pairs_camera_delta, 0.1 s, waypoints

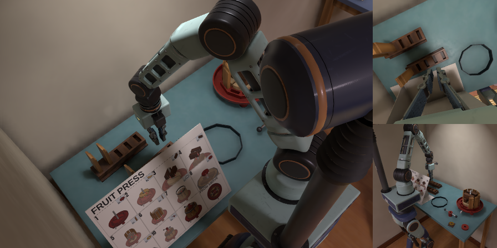R -91 45 1142, 7 56 83, 82 -50 27, 13. Base. Camera 1919, -7 -57 -82

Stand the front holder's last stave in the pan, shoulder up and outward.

position x=-48 y=+39 z=-18 rotation rx=-0.3 ry=-0.9 rz=-0.3 | base forward=+0 left=+0 turn_left=+0.0
